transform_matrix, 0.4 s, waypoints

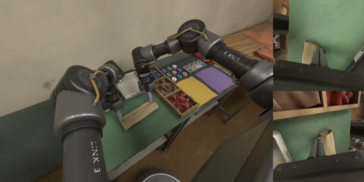R 507 -194 30, -47 0 -88, -88 1 47, 2. L 504 22 29, -47 -1 -88, 88 0 -47, 2. Base. Camera 198 175 615, 52 -43 -74, -60 -80 5
right matrix: -0.008 -0.883 -0.470 0.507 -1.000 0.010 -0.002 -0.194 0.006 0.470 -0.883 0.030; gripper: 0.002
left matrix: -0.004 0.883 -0.469 0.504 1.000 0.001 -0.006 0.022 -0.004 -0.469 -0.883 0.029; gripper: 0.002
base: 0.000 0.000 0.000

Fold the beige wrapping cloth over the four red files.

right matrix: 0.000 -0.895 -0.446 0.508 -1.000 0.000 0.000 -0.194 0.000 0.446 -0.895 0.027; gripper: 0.017
left matrix: -0.004 0.895 -0.445 0.505 1.000 0.004 0.000 0.022 0.002 -0.445 -0.895 0.025; gripper: 0.007
